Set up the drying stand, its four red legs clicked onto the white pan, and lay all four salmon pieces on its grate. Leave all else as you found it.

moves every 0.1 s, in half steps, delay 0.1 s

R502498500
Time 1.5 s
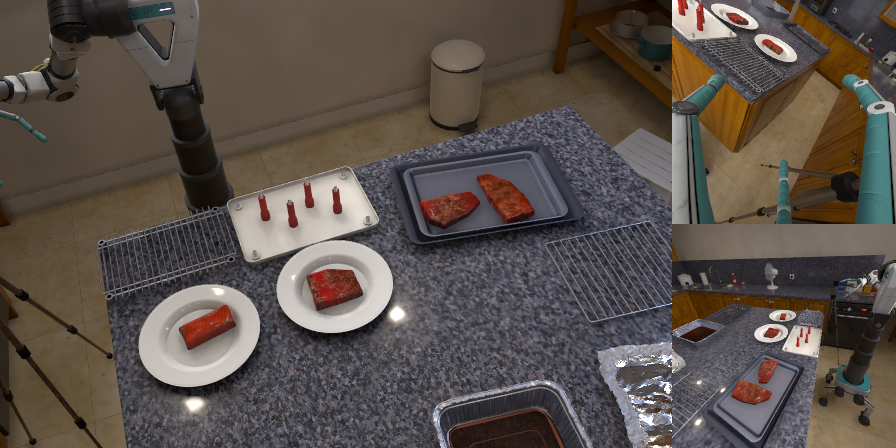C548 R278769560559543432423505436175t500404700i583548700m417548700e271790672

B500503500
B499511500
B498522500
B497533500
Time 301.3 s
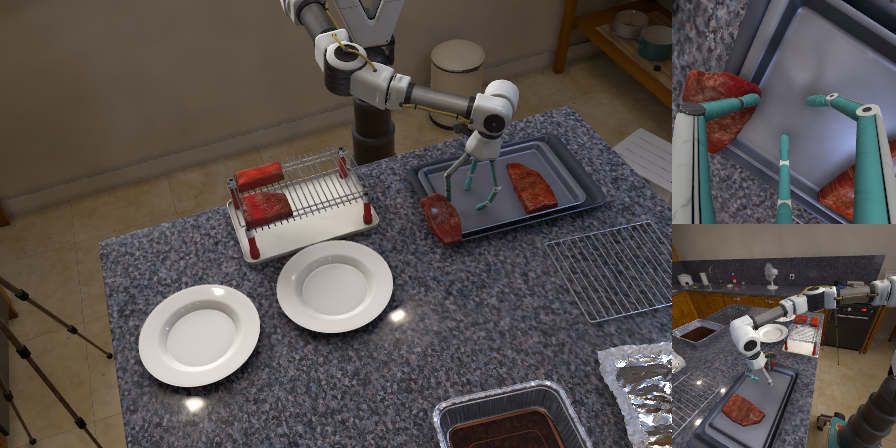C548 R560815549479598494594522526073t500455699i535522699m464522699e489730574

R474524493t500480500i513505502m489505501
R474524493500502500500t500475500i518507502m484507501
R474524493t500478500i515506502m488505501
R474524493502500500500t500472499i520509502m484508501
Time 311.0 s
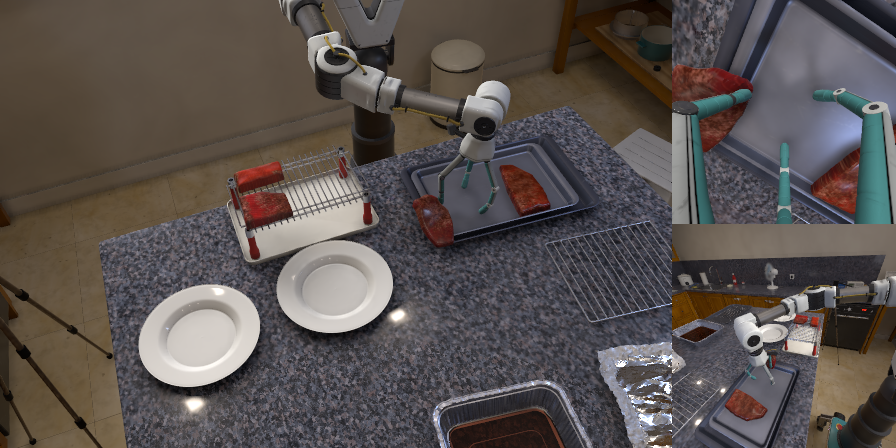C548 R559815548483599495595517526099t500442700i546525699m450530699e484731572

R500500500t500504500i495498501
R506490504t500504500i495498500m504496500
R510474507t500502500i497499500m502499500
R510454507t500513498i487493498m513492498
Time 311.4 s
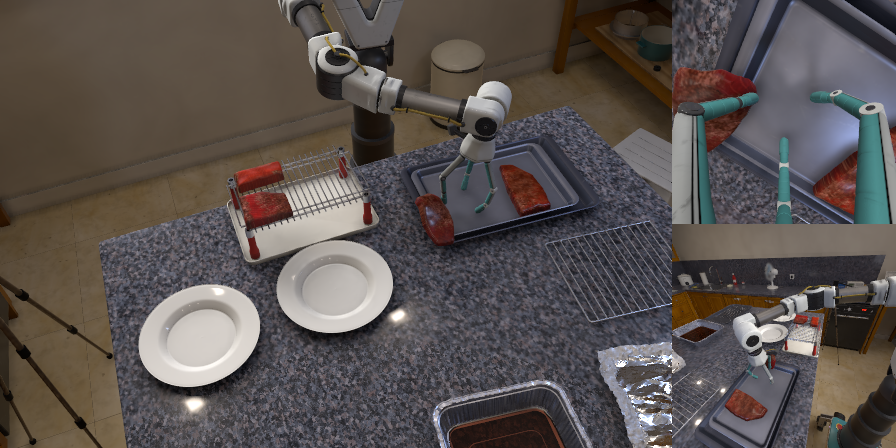C548 R558815548482598495595519526082t500453700i541523700m459524700e486730572

R504434506502494500500t500522496i476486495m526485495
R494422502506486500500t500497500i502501500m499500500
R488438499512474499500
R486462501516466499500i515509503
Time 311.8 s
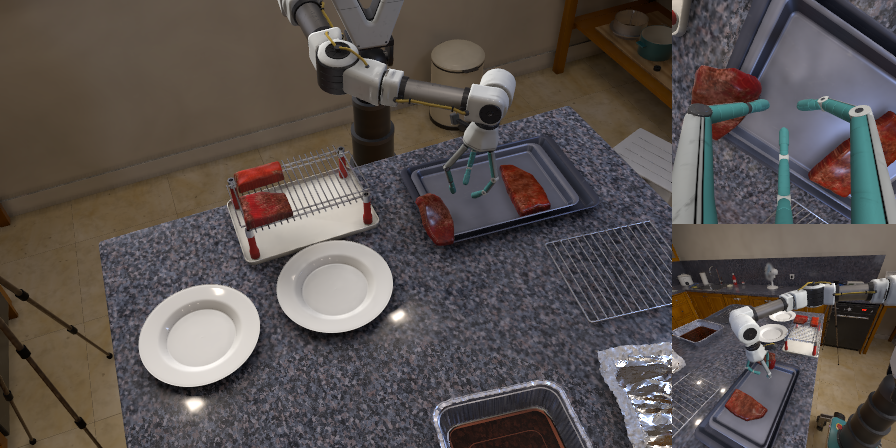C548 R559805548482598496594519529045t500468697i524514697m476514697e486725572

R486488501518460499500
R486496499518458499500
R484498499520458499500
R486498501520456499500
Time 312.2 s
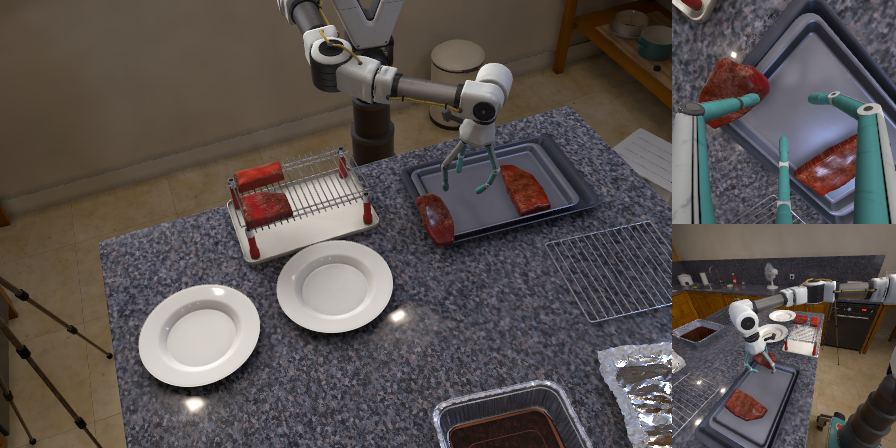C548 R557800548483599502585514551078t500454699i540523700m461522699e483724571

R486498501520456499500
R486498501518456499500
R486498499518458499500
R486498499518458499500
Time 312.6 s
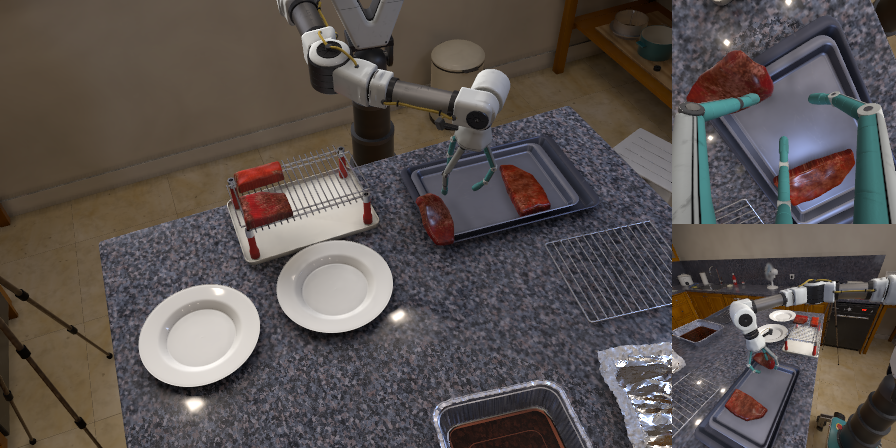C548 R554800548483598509568505573078t500454699i540523700m461522699e482724570

R486498499520458499500
R486498501520458499500
R486498501520458499500
R488498501518456497500
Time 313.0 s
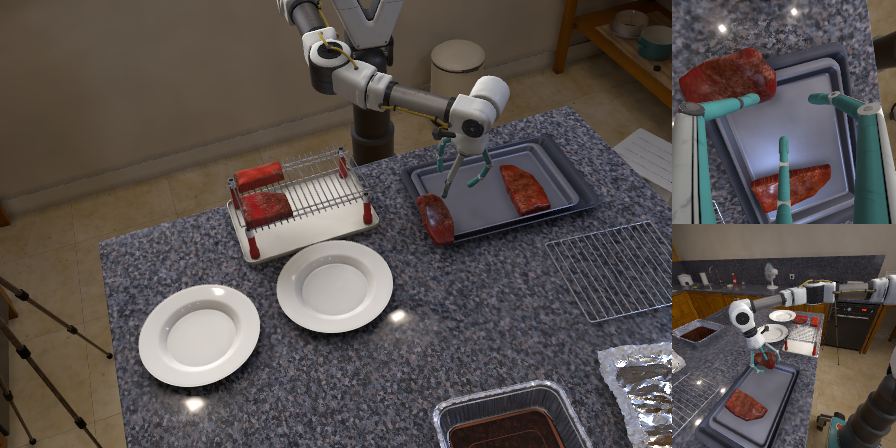C548 R550800548480596517544494589078t500454699i540523700m461522699e483725571

R488498501518456497500
R488498501520456499500
R486498501520458499500
R486498501518458499500
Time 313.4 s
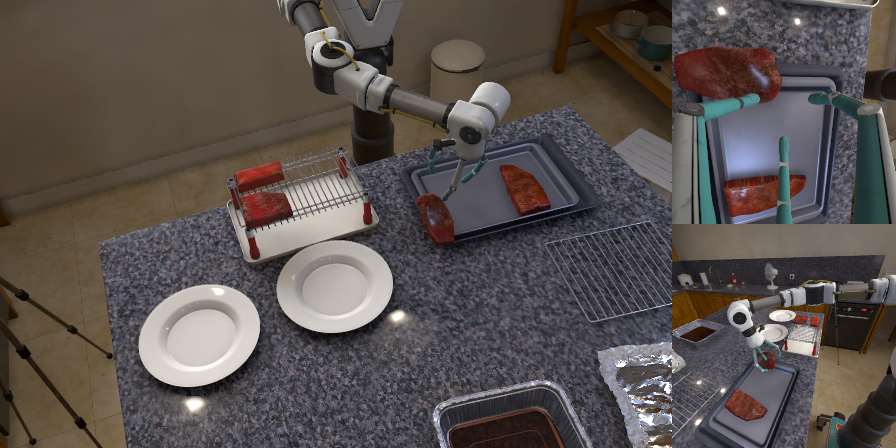C548 R548800548476594523519482596078t500454699i540523700m461522699e486725572

R490498501512470499500
R496498502506482500500
R500498502502494500500
hold
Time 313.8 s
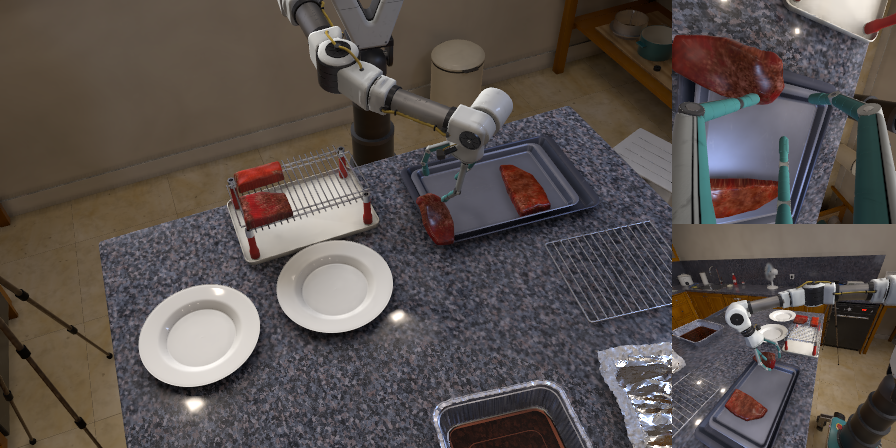C548 R546800548473593525503475597078t500454699i540523700m461522699e487725572

hold
R496498502506486500500
R494498502512470499500
R494498504514458499500
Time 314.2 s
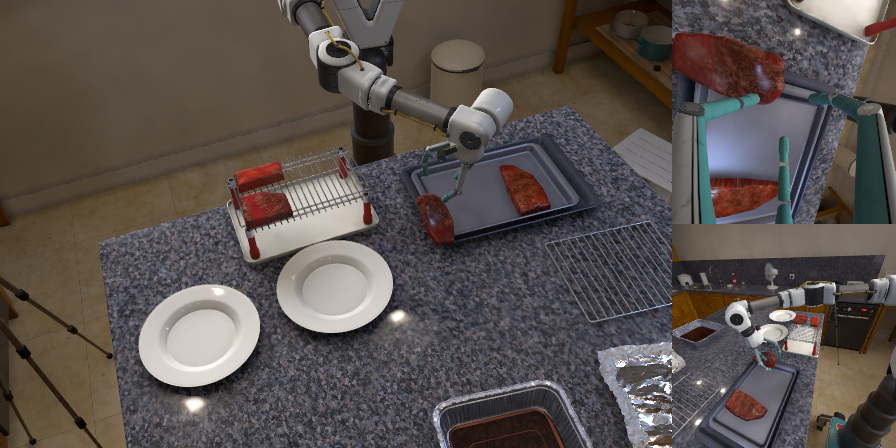C548 R545800548472593525500474596078t500454699i540523700m461522699e487725572

R494498504510456499500
R498500506506454500500
R500500506502454502500
R502500508500452502500
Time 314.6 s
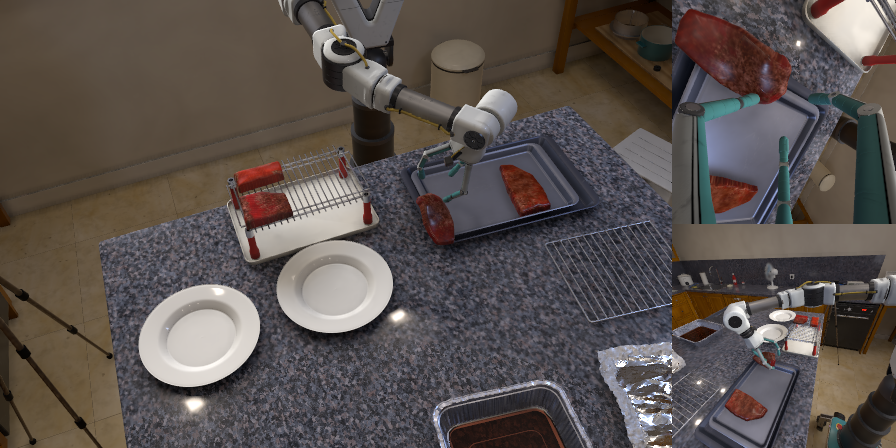C548 R544800548466591524475467591078t500454699i540523700m461522699e490724573

R504500506500452500500
R502500506500452500500
R502500506500454500500
R502498508500454500500
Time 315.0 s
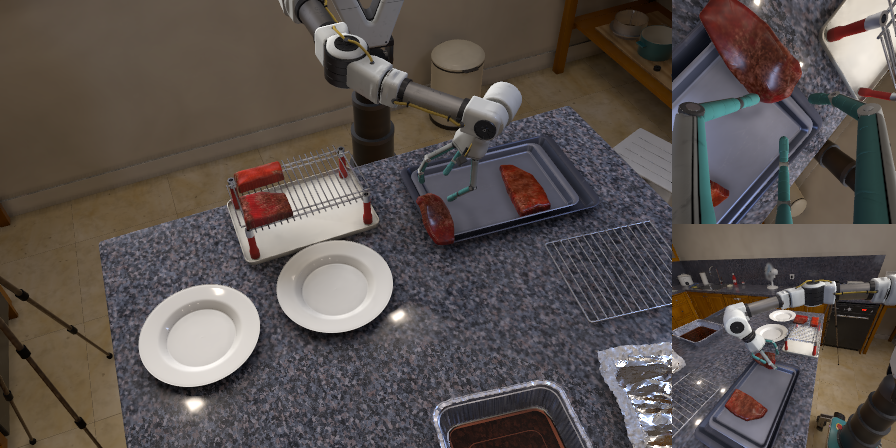C548 R544800548460591513450466580078t500454699i540523700m461522699e491723573

R500500508500454500500
R500500508500452500500
R500500506500452500500
R502498506500452500500
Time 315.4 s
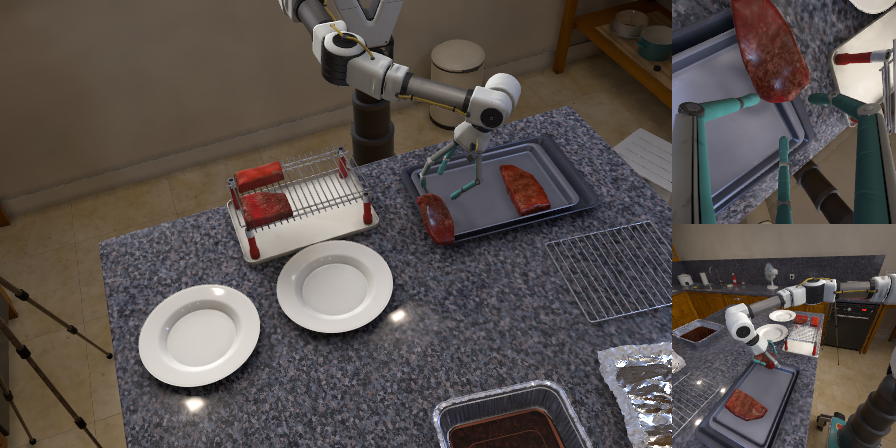C548 R544800548458591502429467562078t500454699i540523700m461522699e489721572

R500498508500454500500
R500500508498454500500
R498500508500454500500
R500500506500454500500
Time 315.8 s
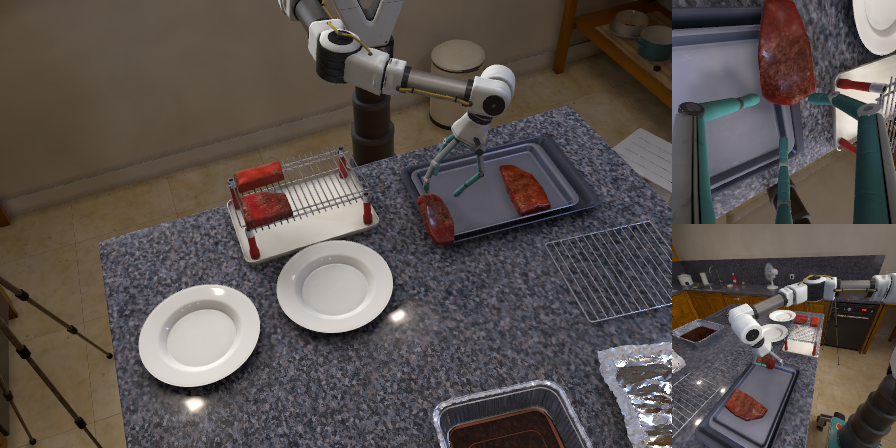C548 R544800548460591489414467540078t500454699i540523700m461522699e486718571

R500500506500458500500
R500504506500464500500
R500512504500474500500
R500524504500484500500
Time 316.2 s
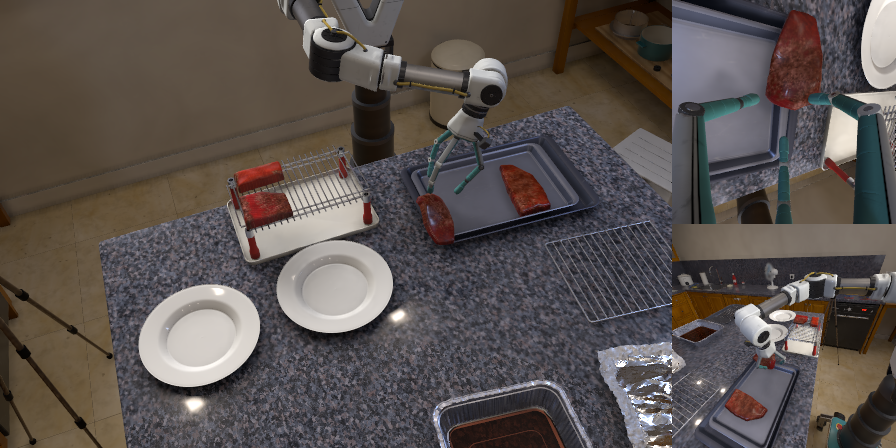C548 R544801548464591478407467514078t500454699i540523700m461522699e482716570

R502534502
R502538502
R502536502
R502524504
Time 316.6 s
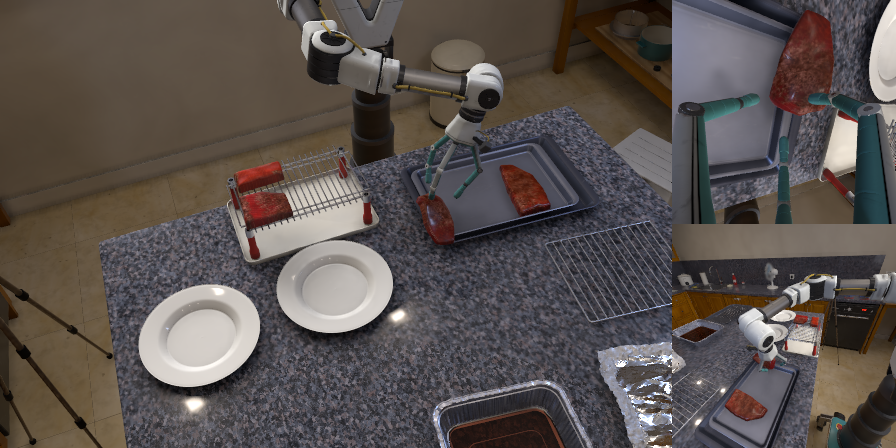C548 R544807548465591476406467509079t500454699i540524700m461522699e483719570

hold
Ri497496499
Ri496494499
Ri495493499
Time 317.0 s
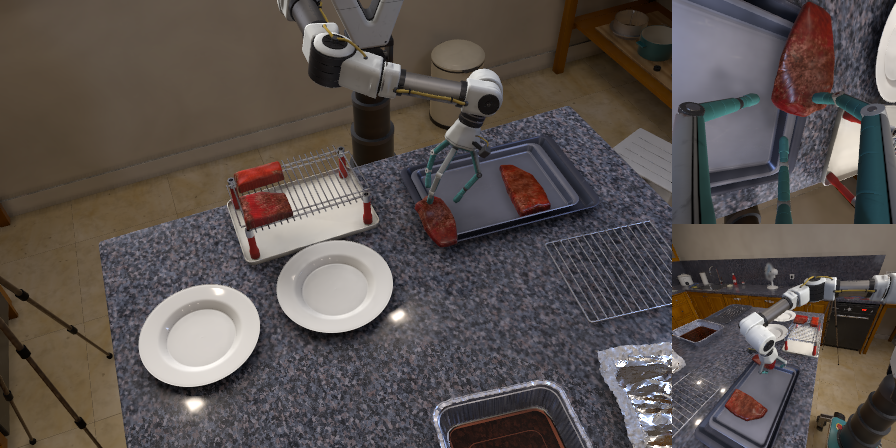C548 R544809548465591476406467510081t500454699i543526699m461522699e483720570

R500502502t500503500i497496500m502499500
R494506502498502502500t500510499i488491499m512493499
R488510501496504504500t500502500i500499500m502499500
R486512503494506506500t500511499i484489499m514492498
R488512505492508504500t500499501i500499501m500501501
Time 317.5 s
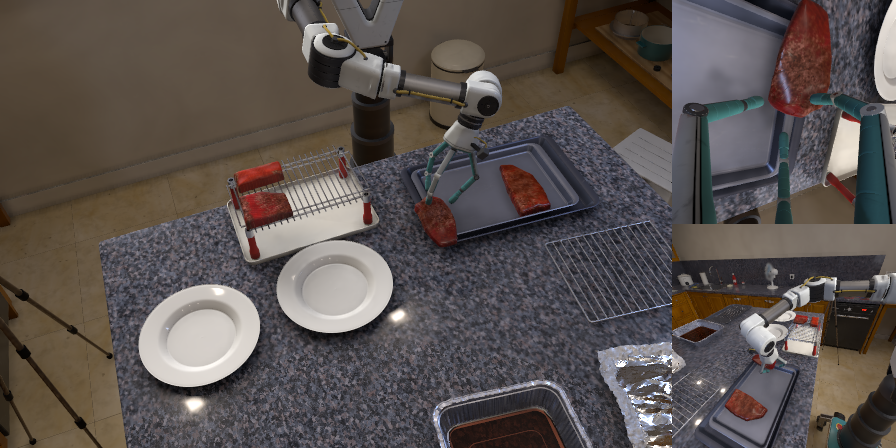C548 R542811547463589475407465512070t500461699i541525699m468518699e483721570

R492512506488512505500t500509499i487492499m512494498
R494510508488516505500t500497501i494496500m494504501
R494508506488520507500i492495500
R494508506490524507500t500496501i492496500m490505502
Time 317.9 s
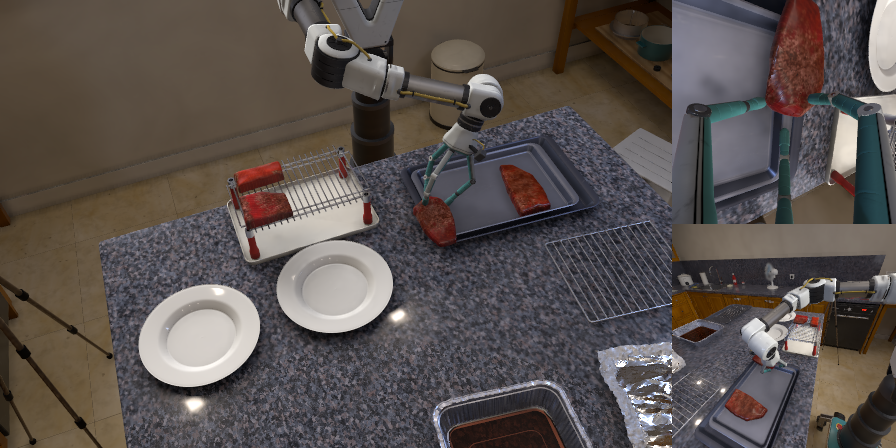C548 R540812548458586472410463522064t500462699i539521699m473518698e486722571

R492508506490522507500i490496500m491503502
R492508504492520506500i490496499m490502502
R494508502i489496499m488501502
Rm487501502
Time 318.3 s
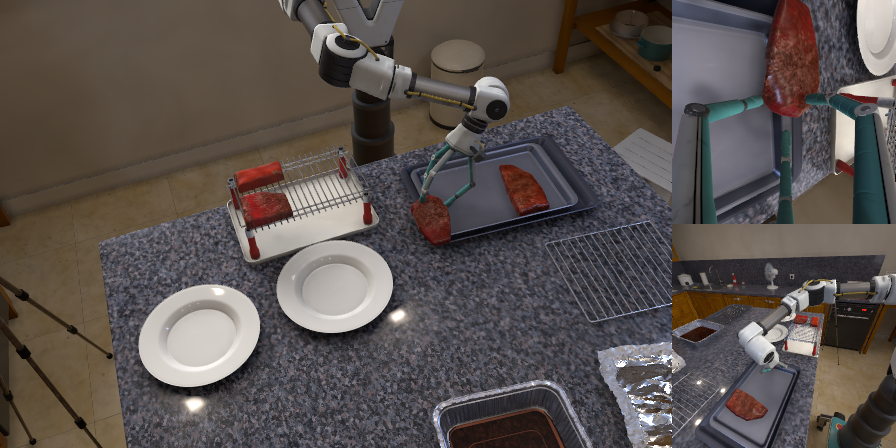C548 R539812548452584473414461533064t500460700i537520700m473520698e489723572

Rt500501500i490497499m486500502
Ri491496499m486499503
Rm485499503
Rt500501500i492495499m485498503
Rt500502500i492494499m485497503
Rm484496503
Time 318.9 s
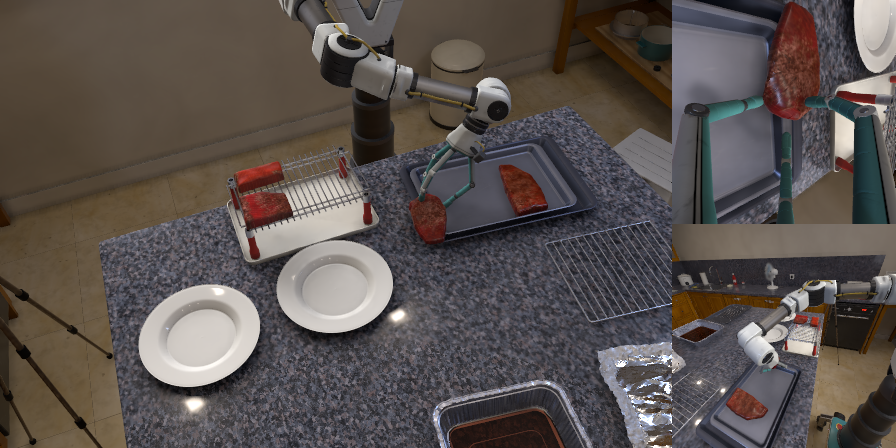C548 R539812548451583474415461534065t500460699i533521700m470522699e490723573

R496510502496504498500t500504500i498496500m495495502
R494512502492510500500t500511498i486490497m510489498
R492514502488518501500t500527493i466479489m530478490
R490516501486522501500t500541487i448469478m546468479
R490512503484524499500t500539487i451470478m537476482
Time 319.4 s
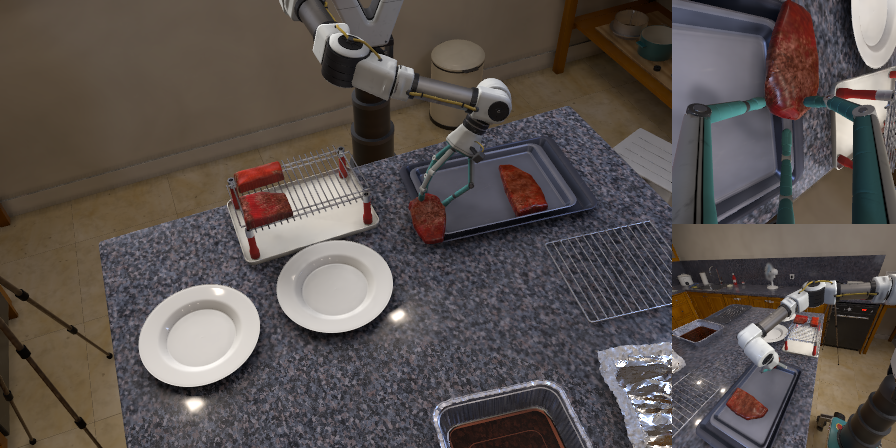C548 R538813549449582474417462541037t500470697i526518698m489507694e491724573

R486508507484524495500t500527493i463475485m519488492
R482506505481526491500t500518497i468478488m511493497
R478504503481524487500t500507500i479484493m499500501
R476504501481524485500t500495503i494495499m483509506e473492489
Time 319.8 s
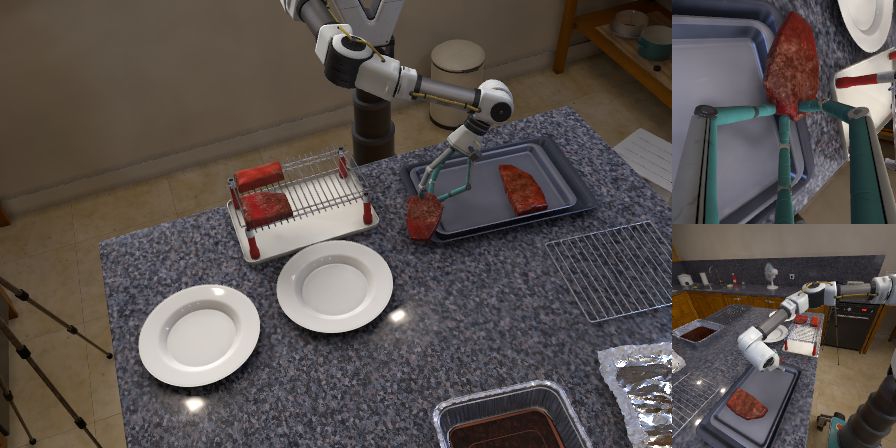C548 R538813550448581472422468553021t500480695i524516698m498502692e491724573

R476504503481526485500t500489504i502500501m475513507e473484489
R478502503481530485500t500491503i501499500m476513506e484486493
R480500503483534489500t500496501m487508502
R482500501488536493500t500498500i497500499
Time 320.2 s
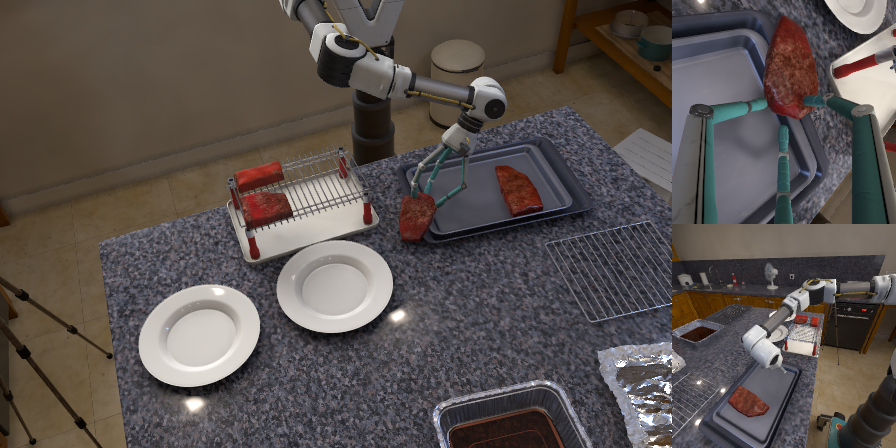C548 R536813550451582470429484569058t500464700i536518700m473515699e487721572

R484502501492536498500t500509499i488496498m511494498
R486502499494536500500t500523495i472488493m526484492e516506505
R486500499496530502500t500537489i455478484m541475483e518498505
R488500499498524502500t500539487i450475480m538478481e516492505
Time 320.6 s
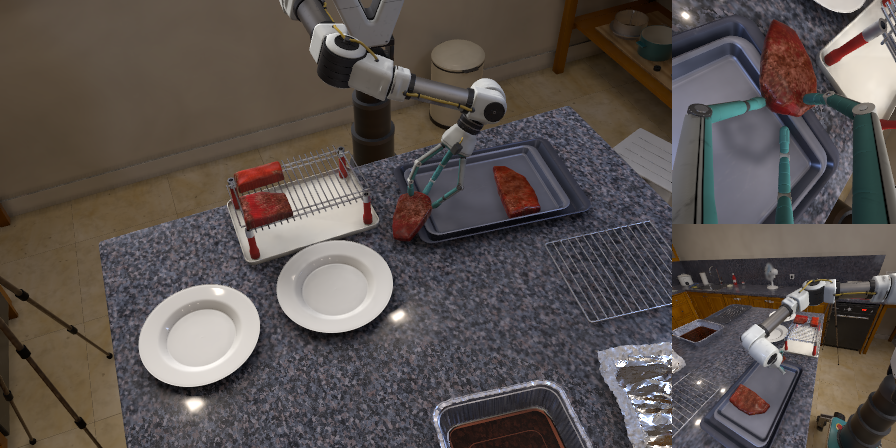C548 R535813550448581475444488582037t500471698i531515699m490506694e489722572

Rt500526493i464481487m516490493e510498503
Rt500513499i477488494m500500504
Rt500505502i486492497m489506509
Rt500503502i489494499m487507509
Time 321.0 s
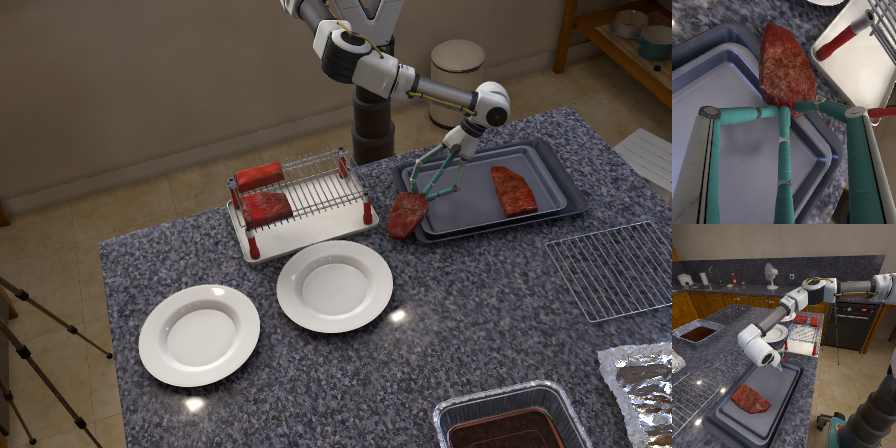C548 R534812551445581479450489586021t500483696i522513698m508496688e491721573

Rt500503501i491494499m487507507
Rt500503500i492494499m490506505
Rt500503500i491494498m494503502
Ri491495498m496502501
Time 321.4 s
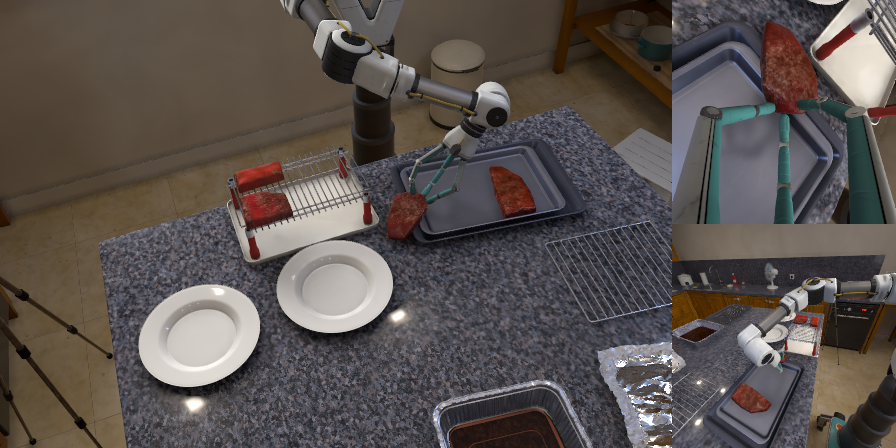C548 R534812551445581479450488586024t500479698i525515700m495503696e491721573

R492500500510498497500t500501500i494497498m493504501
R494496498522496493500t500493500i500500499m484509502
R496490496533492488500t500487500i504503499m479512502
R498486496539490486500t500489500i504502500m482510501
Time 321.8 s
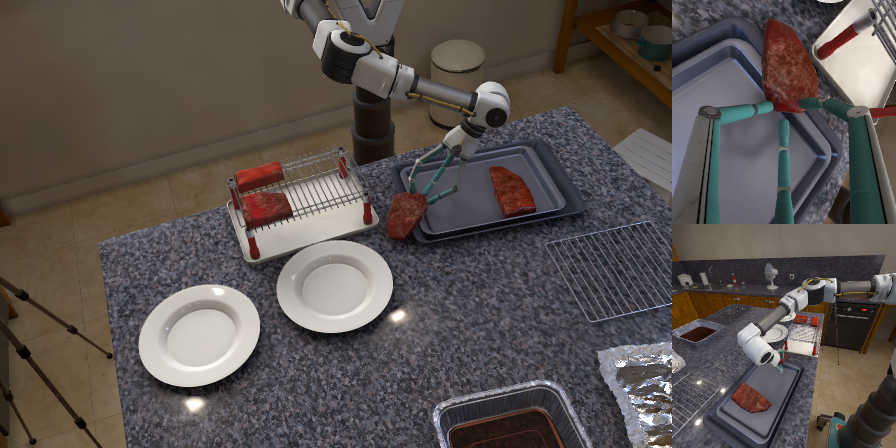C548 R535812551446582482448485584036t500474699i528516700m486508698e490721573

R502482496541488486500t500492500i503502500
R506482498543488484500t500495500
R510482499543486486500t500499500m499501500
R510484499541484486500t500499500i502501500m498501500
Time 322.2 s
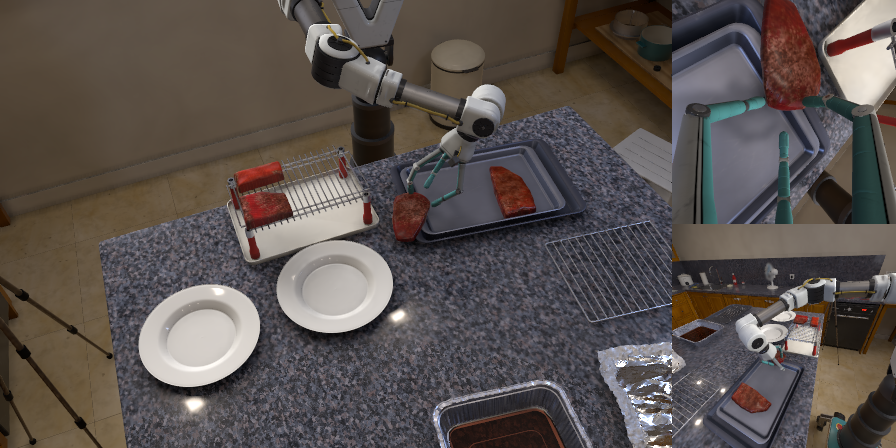C548 R535810551456590502440468573062t500461699i532519699m468518699e484722571

R514488501535478490500i502501500
R516492505530470492500m499501500
R521498509518460495500
R521502511510456499500t500501500i499498500
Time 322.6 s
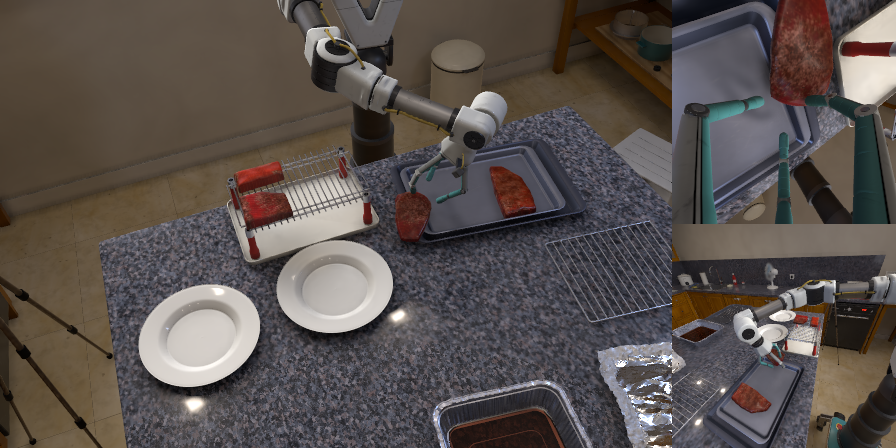C548 R537808552460590515430459558066t500461699i535521699m467519699e485724571

R521506511504456500500i498497500
R519506509502458502500i497495500
R516506507500466500500i496494500
R512506505500474500500i496492500
